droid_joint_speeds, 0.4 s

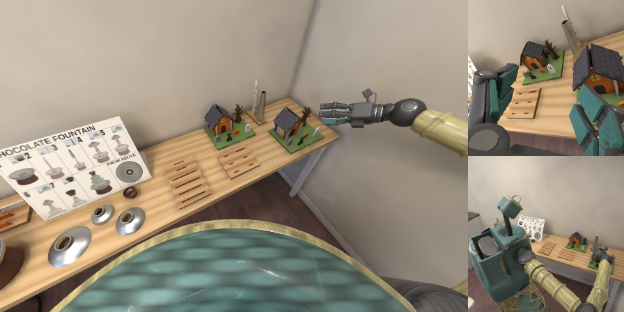R joints 98 89 77 117 138 34 -6, 673 -380 271, 51 75 -41, 34 -62 -71, 80. Torso joints 673. Base. Head -1 51. Camera 126 -2 696, 63 -1 -78, -2 -100 0

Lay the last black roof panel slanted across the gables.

done
